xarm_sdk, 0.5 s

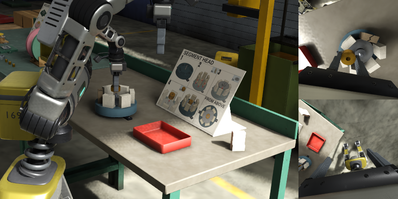R 341 18 485, 0 0 -100, 0 -100 0, 110. L 139 648 139, 0 1 -100, -19 98 1, 40. Base. Camera 364 -1327 798, -4 94 -34, 100 5 4
right.set_servo_cartesian([340.6, 17.7, 485.3, 180.0, 0.0, 0.0])
right.set_gripper_position(850)
left.set_servo_cartesian([139.0, 647.8, 139.4, 179.5, 0.1, -168.9])
left.set_gripper_position(311)
base.move(0.0, 0.0, 0.0)

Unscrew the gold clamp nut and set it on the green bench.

left.set_servo_cartesian([144.9, 527.0, 113.0, 180.0, -0.1, -219.9])
left.set_gripper_position(231)
